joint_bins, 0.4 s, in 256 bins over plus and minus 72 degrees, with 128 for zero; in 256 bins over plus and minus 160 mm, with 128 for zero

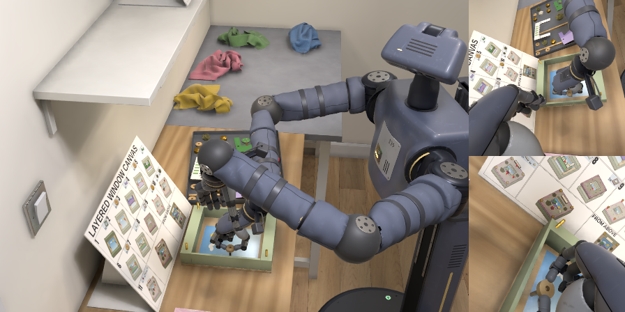R joints 82 8 -102 92 45 -86 107, 545 35 42, 0 0 -100, 96 -27 0, 9, tips 17 29 106, 18 62 108, 6 44 67, -10 41 59, -21 40 54. L joints 101 36 -78 71 113 -96 -35, 561 187 311, -17 20 -97, -19 95 23, 96, tips 15 12 123, 21 -106 124, 4 -106 125, -13 -107 122, -28 -104 102. Torso joints 658. Base. Camera 653 1139 1165, -9 -81 -59, -99 13 -2

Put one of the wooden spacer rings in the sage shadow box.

125 127 127 126 125 130 129 15 128 128 128 128 128 128 128 128 128 128 128 128 128 128 128 128 128 128 128 128 128 128 255 128 128 128 128 128 128 128 128 128 128 128 128 128 128 128 128 128 128 128
